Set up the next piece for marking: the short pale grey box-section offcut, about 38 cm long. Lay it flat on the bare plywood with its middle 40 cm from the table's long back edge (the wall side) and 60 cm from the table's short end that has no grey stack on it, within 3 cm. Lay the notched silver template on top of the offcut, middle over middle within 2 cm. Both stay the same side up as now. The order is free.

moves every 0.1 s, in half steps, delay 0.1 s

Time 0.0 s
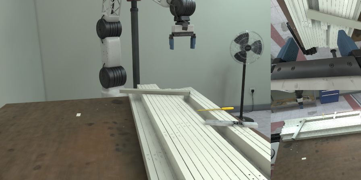C514 R555526564500600500401500486094e467416679

hold
R494508503500494500500
R484520507500486500495
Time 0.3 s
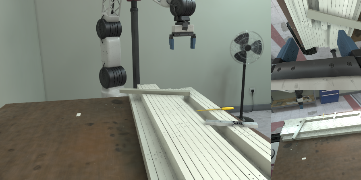C514 R555526564500600500401500486094e467416679

R474534511500474500500
R466546517500466500491
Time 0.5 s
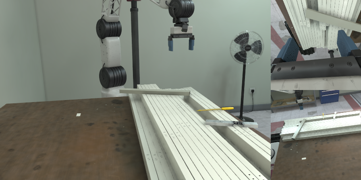C514 R553529565500600500402500480089e466416679

R460554520500462500500
R456558521500460500495
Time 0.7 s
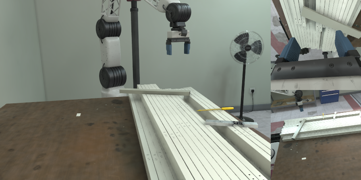C514 R549534567500600500406500467084e466416680

R455562522500460500500
R455562522500460500495
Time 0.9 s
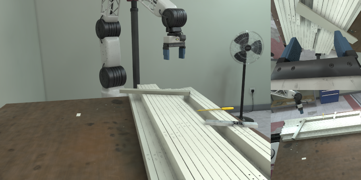C514 R544540569500600500412500453079e464416681

R455560522500462500500
R455562522500462500500
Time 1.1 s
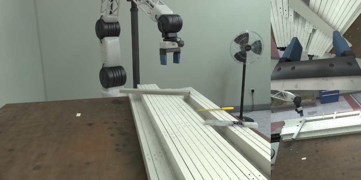C514 R540547571500600500419500441074e463417682

R455564522500460500500
R455562520500460500500
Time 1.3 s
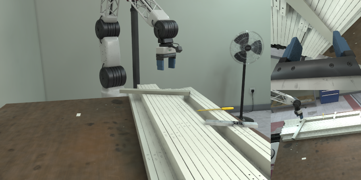C514 R535554574500600500428500430074e463417682

R456562521499460501500
R456564521499460501497
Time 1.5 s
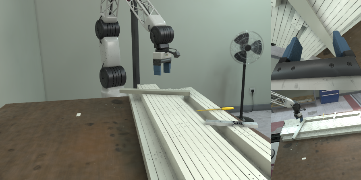C514 R530560576500600500439500421074e462417682

R460560520500462500500
R466554517500462500500
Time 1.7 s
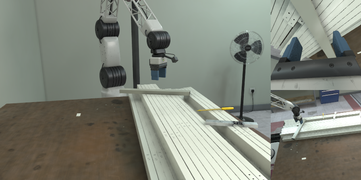C514 R526567578500600500452500413074e462418682

R474542511500464500500
R480532508500470500500
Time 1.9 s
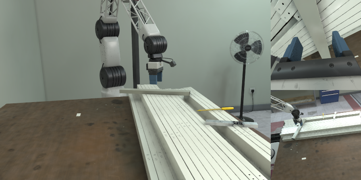C514 R522572579500600500464500407071e463418681

R489520506500482500500
hold
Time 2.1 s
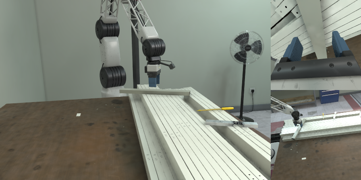C514 R520575580500600500473500404071e463419680

R500502500
hold
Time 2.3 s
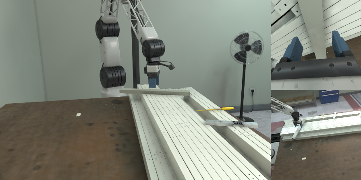C514 R520576580500600500475500403071e463419680

R500500500
R500502500
R500516500
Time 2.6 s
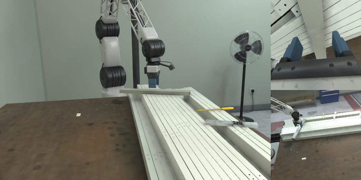C514 R520576580500600500475500403071e463419680

R500530500
R500538500
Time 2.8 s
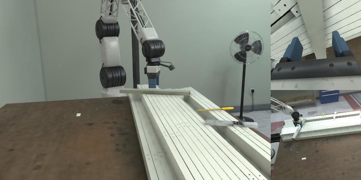C514 R520577580500600500475500403071e463419679

R500536500500500500483
R500526500
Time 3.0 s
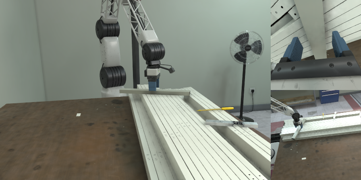C514 R520581580500600500474500403071e465420676

R500516500
hold
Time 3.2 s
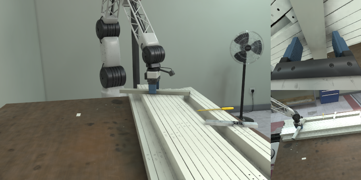C514 R520584580500600500475500403071e466421674

hold
R501500499500500500460
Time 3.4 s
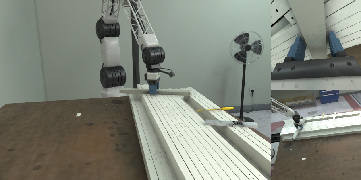C514 R520585580500600500475500403054e467421673

R500500500500500500460
R500500500500500500460
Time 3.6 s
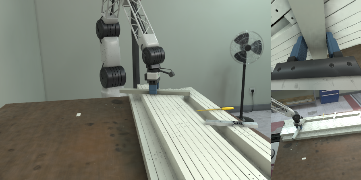C514 R520585580500600500475500403040e467421673

hold
hold
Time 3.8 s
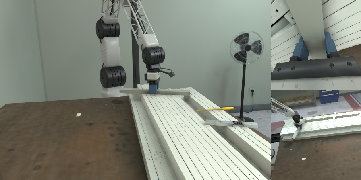C514 R520585580500600500475500403039e467421673

R500494500
R500486500
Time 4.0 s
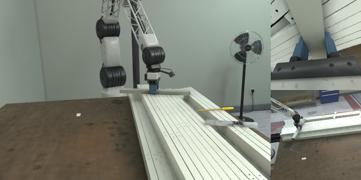C514 R520585580500600500475500403039e467421673

R499472499
R499458499
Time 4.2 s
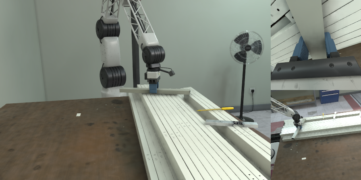C514 R520583580500600500475500403039e466421674

R493448493
R482442484
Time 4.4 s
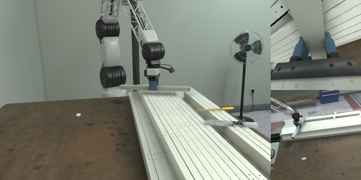C514 R520578580500600500475500403039e464420677

R473452476
R468470473
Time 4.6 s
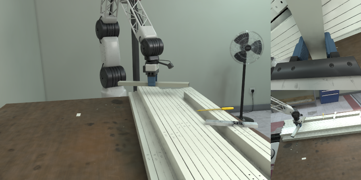C514 R518572578500600500474500403039e462419680

R473490479
R487496490
